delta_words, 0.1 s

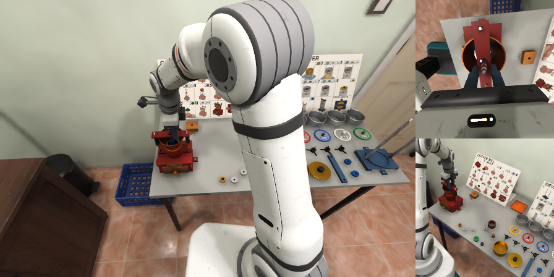R -120 537 465, 0 100 0, -6 0 100, 27. Base. Camera 731, 0 78 63, 100 0 0

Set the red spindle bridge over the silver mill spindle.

R right 0 tipnear 1 open 11 B500500500
